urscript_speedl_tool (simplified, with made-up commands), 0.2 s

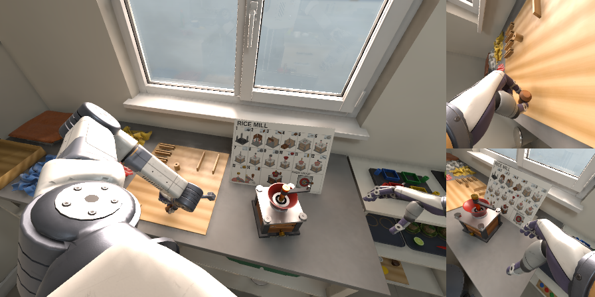R 468 531 278, -43 90 -7, -17 0 99, 88, tips 15 -4 125, 21 98 125, 4 98 125, -13 99 122, -28 99 105. L -216 702 392, -42 89 -18, 38 -1 -92, 7, tips 15 -30 124, 16 -60 125, 6 -44 64, -10 -41 57, -21 -40 52. Base. Camera 753, 0 69 72, 100 0 0

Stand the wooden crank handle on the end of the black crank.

right: speedl(in_tool([0.000, 0.000, 0.000, 0.00, 0.00, 0.00]), a=5)
right: rq_move(23)
right: set_thumb([0.000, 0.000, 0.000])
right: set_index([0.000, 0.000, 0.000])
right: set_middle([0.000, 0.000, 0.000])
right: set_ring([0.000, 0.000, 0.000])
right: set_little([0.000, 0.000, 0.000])
left: speedl(in_tool([0.100, 0.073, -0.183, -0.06, 0.48, 0.31]), a=5)
left: rq_move(255)
left: set_thumb([0.000, 0.000, 0.000])
left: set_index([0.000, 0.000, 0.000])
left: set_middle([0.000, -0.005, -0.003])
left: set_ring([0.000, 0.000, 0.000])
left: set_little([-0.002, -0.005, -0.004])
set_base([0.000, 0.000, 0.00])
